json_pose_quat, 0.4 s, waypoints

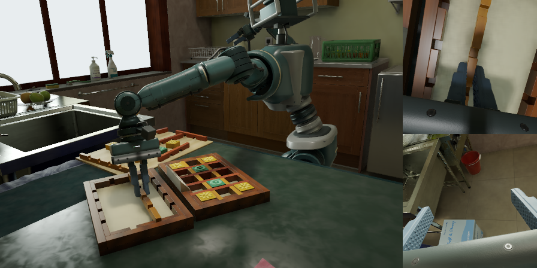R 401 -319 351, 84 16 -51, 12 -99 -11, 110. L 101 801 41, -26 19 -95, 56 83 2, 11. Base. Camera -389 1304 391, 51 -81 -30, -85 -52 -4
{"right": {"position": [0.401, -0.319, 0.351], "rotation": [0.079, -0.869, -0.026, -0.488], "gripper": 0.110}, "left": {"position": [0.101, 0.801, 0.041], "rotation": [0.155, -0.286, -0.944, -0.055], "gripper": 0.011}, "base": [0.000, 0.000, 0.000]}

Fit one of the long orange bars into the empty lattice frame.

{"right": {"position": [0.401, -0.317, 0.351], "rotation": [0.078, -0.869, -0.026, -0.488]}, "left": {"position": [0.101, 0.800, 0.025], "rotation": [0.153, -0.287, -0.944, -0.049], "gripper": 0.000}}
